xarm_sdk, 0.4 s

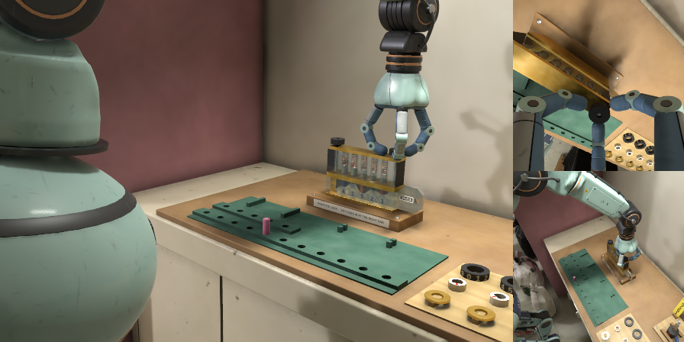R 556 -89 122, -1 0 -100, 10 -100 0, 34, tips 0 -25 132, 22 13 132, -22 13 132. Base. Camera -265 -565 341, 68 68 -26, 71 -70 1
arm.set_servo_cartesian([556.5, -89.1, 121.8, -179.8, 0.8, 5.6])
arm.set_gripper_position(204)
arm.move_thumb(0.0, -25.0, 132.4)
arm.move_index(21.6, 12.7, 132.3)
arm.move_middle(-21.9, 12.6, 132.4)
base.move(0.0, 0.0, 0.0)

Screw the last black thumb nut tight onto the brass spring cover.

arm.set_servo_cartesian([556.4, -89.0, 121.9, -180.1, 0.5, 0.6])
arm.set_gripper_position(146)
arm.move_thumb(0.0, -21.0, 132.4)
arm.move_index(16.9, 9.3, 132.4)
arm.move_middle(-17.9, 10.6, 132.4)
base.move(-0.1, 0.0, 0.0)
